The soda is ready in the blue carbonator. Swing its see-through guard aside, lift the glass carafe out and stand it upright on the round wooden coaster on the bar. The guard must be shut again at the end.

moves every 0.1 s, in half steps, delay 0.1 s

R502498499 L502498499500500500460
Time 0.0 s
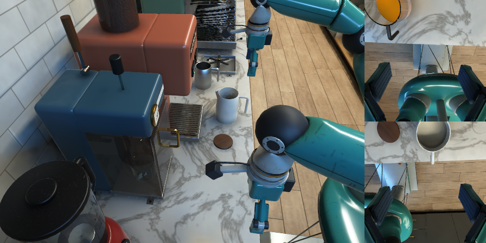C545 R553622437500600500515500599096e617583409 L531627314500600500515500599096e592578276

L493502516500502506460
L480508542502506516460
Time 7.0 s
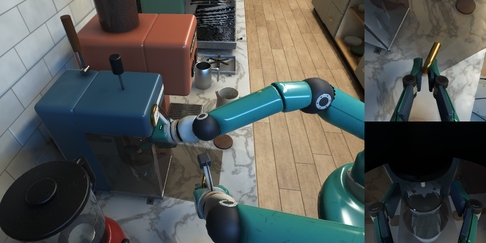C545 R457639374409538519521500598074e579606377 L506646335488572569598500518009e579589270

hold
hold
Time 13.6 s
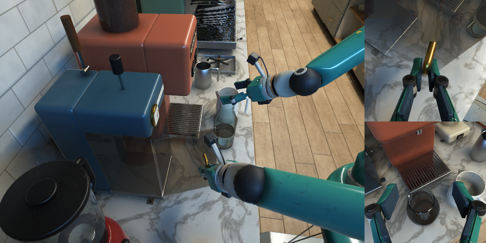C545 R533627410433556550560500580080e637572399 L509646351467572561588500547009e585583276

R506466515481488473500 L486498570500464500500
R508468514482488470500 L477498567502466499500
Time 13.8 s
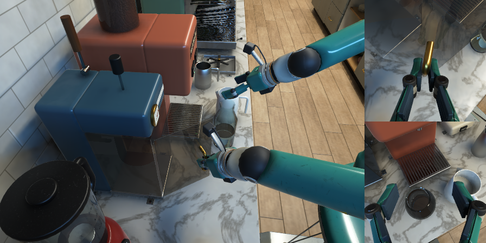C545 R534623412437565542556500583080e640571400 L508646359459572555581501559009e585583281

R508468514483488472500 L470498565502466499500
R505472513484490474500 L461498560502464499500
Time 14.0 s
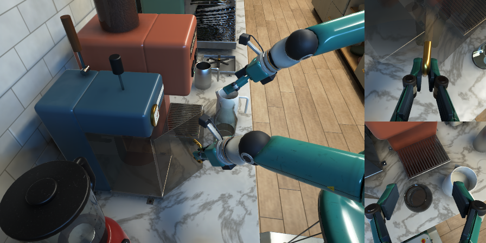C545 R534620414443575535552500585080e639572400 L505646366452572550572500569009e584585288

R506476510487490477500 L457498555500466500500
R505480507491492482500 L455498545501468502500
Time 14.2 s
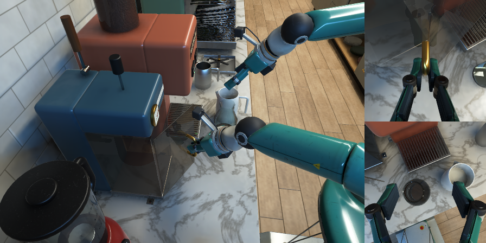C545 R535617415449581528549500587080e637572400 L500646372446572542562500579009e583588295

R504484505493494488500 L457498538503470501500
R503490503497496493500 L461498528503476501500
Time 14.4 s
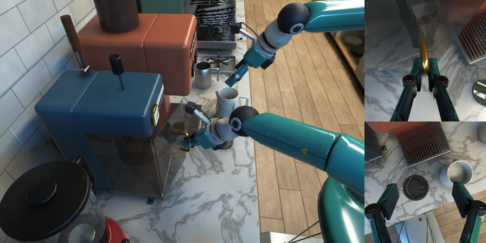C545 R535615416453585524546500589080e635573400 L496646376441572535552501586009e581593303

L466498522500482500500
R501496502500500500500 L476498516500486500500
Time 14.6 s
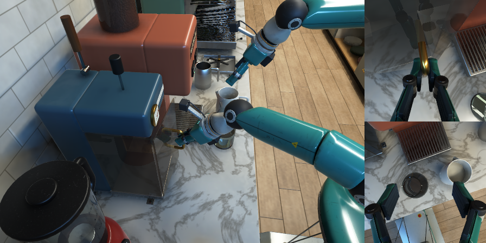C545 R535614416455586523545500589080e633573401 L491646379438572530544500590009e579598309

L485498510501490502500
R502498499 L494498507
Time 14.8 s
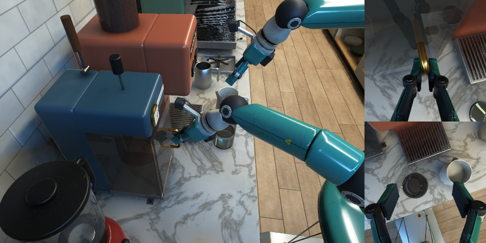C545 R535614416455586523545500589080e633573401 L489646380436572527539500592009e577603313

hold
hold
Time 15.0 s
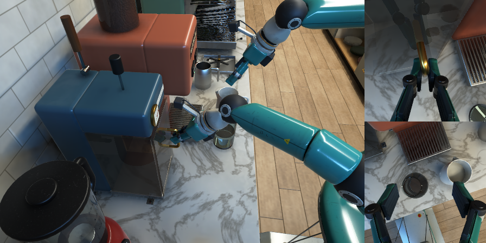C545 R535614416455586523545500589080e633573401 L488646380436572526538500592009e577604314

hold
hold
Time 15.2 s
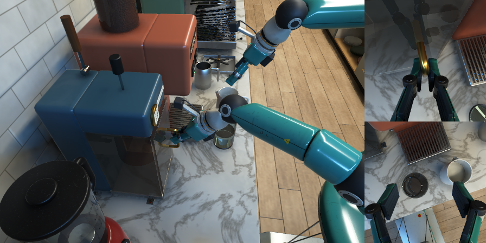C545 R535614416455586523545500589080e633573401 L488646380436572526538500592008e577604314

hold
R501500502
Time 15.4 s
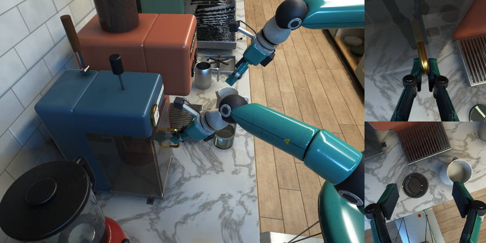C545 R535614416455586523545500589080e633573401 L488646380436572526538500592008e577604314

hold
hold
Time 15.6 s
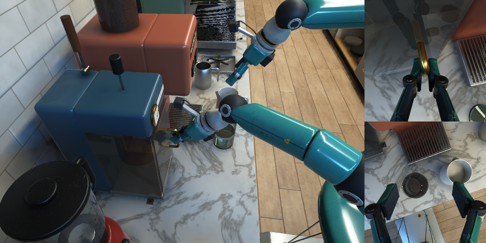C545 R535615416455586523545500589080e633573401 L488646380436572526538500592008e577604314

R501498502
hold
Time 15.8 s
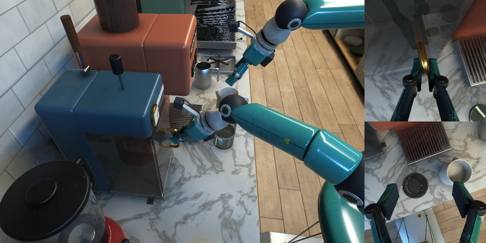C545 R535615416455586523545500589080e633573401 L488646380436572526538500592008e577604314

L500498504502500499528
hold
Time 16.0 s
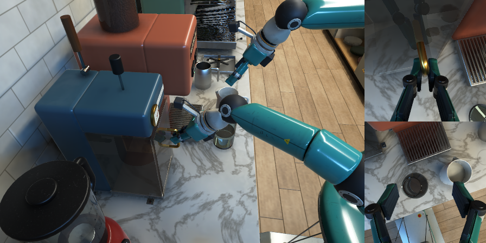C545 R535615416455586523545500589080e633573401 L488646380436572526538500592008e577604314

L501498502
L503498497
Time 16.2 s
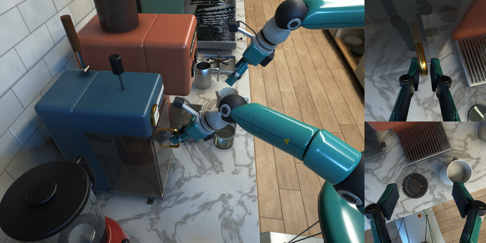C545 R535615416455586523545500589080e633573401 L488646381436572527538500592022e577604315

hold
L504496499
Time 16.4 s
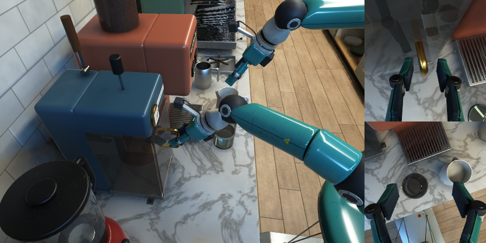C545 R535615416455586523545500589080e633573401 L489646380436572527538500592037e577604314

L506496500
L519488493
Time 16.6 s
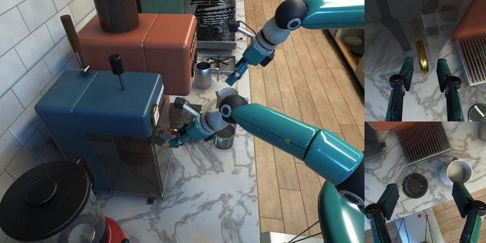C545 R535615416455586523545500589080e633573401 L489646380436572527538500592037e577604314

L532478483
L545466472
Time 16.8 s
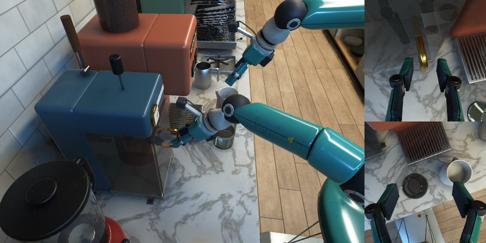C545 R535615416455586523545500589080e633573401 L491645379436572527538500592037e578602313

L551462465500500500534
L547462460
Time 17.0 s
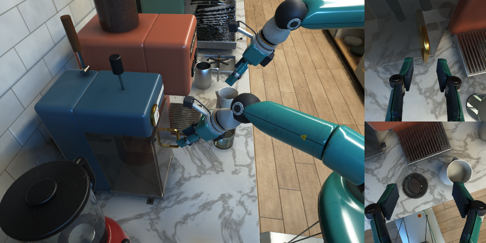C545 R535615416455586523545500589080e633573401 L496641376436572527538500592037e581595309

L540466459
L531470464
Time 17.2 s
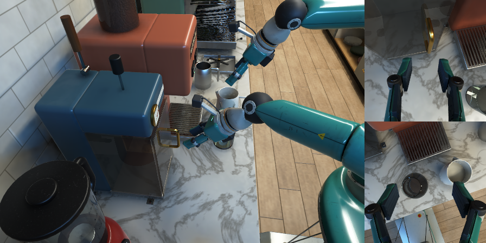C545 R535615416455586523545500589080e633573401 L501638372435571527538500592046e585589303

L525476471
L515486483497500499500
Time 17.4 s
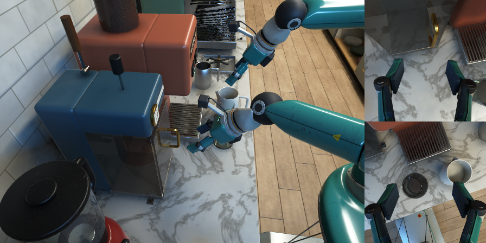C545 R535615416455586523545500589080e633573401 L504635368436571527538499592070e588585299

hold
hold
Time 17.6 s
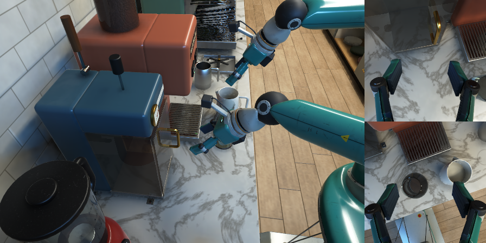C545 R535615416455586523545500589080e633573401 L506634367436572527539500592071e590583297

hold
hold
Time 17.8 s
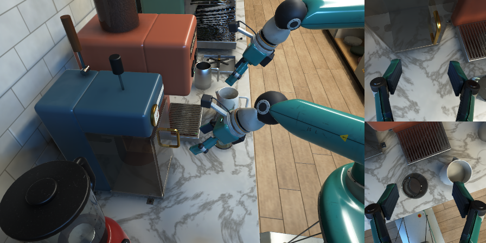C545 R535615416455586523545500589080e633573401 L505634367436572527539500592071e590583297

L502496499
L502494499
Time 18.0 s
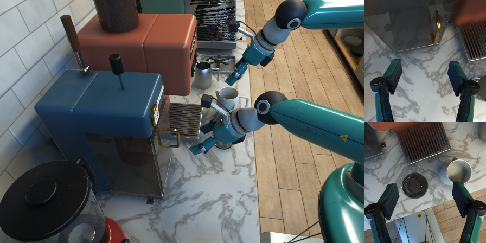C545 R535615416455586523545500589080e633573401 L505634367436572527538500592071e590583297

hold
hold
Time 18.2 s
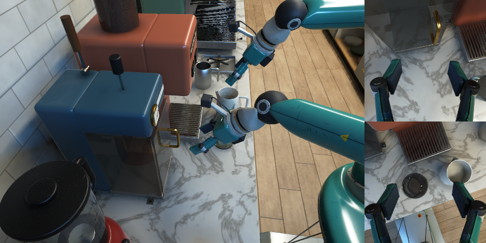C545 R535615416455586523545500589080e633573401 L505634367436572526538500592071e590583297

hold
hold
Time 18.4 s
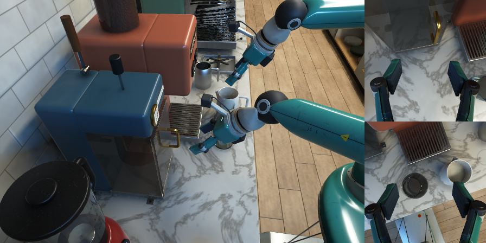C545 R535615416455586523545500589080e633573401 L505634367436572527539500592071e590583297

hold
hold
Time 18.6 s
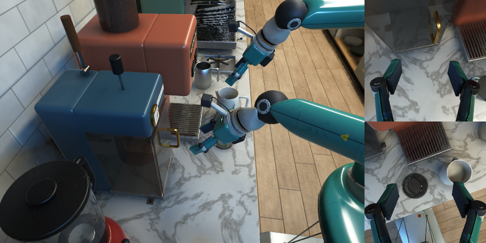C545 R535615416455586523545500589080e633573401 L505634367436572526538500592071e590583297

hold
hold
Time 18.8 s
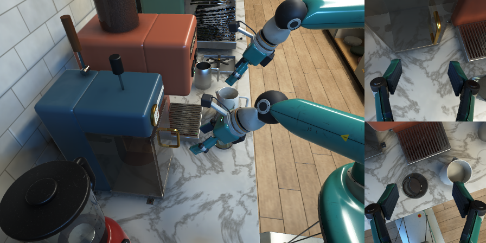C545 R535615416455586523545500589080e633573401 L505634367436572526538500592071e590583297

hold
hold
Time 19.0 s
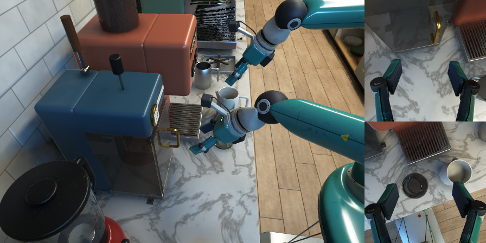C545 R535615416455586523545500589080e633573401 L505634367436572526538500592071e590583297

hold
hold
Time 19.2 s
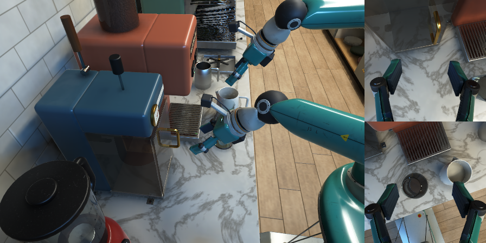C545 R535615416455586523545500589080e633573401 L505634367436572526538500592071e590583297

hold
hold
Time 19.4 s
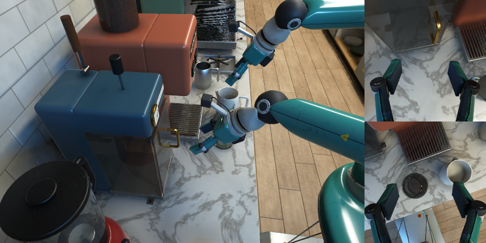C545 R535615416455586523545500589080e633573401 L505634367436572526538500592071e590583297

hold
hold
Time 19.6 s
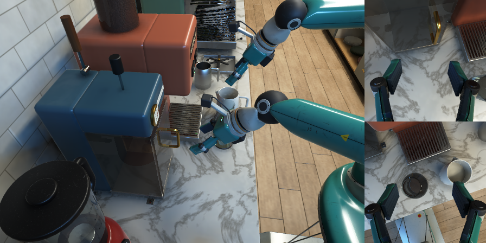C545 R535615416455586523545500589080e633573401 L505634367436572526538500592071e590583297

done
